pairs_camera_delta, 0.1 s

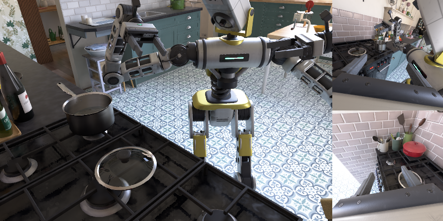R -45 -181 734, 45 75 -48, -82 14 -55, 75. L 348 -196 765, -97 10 23, 16 -48 86, 110. Camera 1446, -4 -86 -51

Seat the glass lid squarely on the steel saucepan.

R: position x=-17 y=+36 z=-11 rotation rx=+7.3 ry=+4.7 rz=+3.2
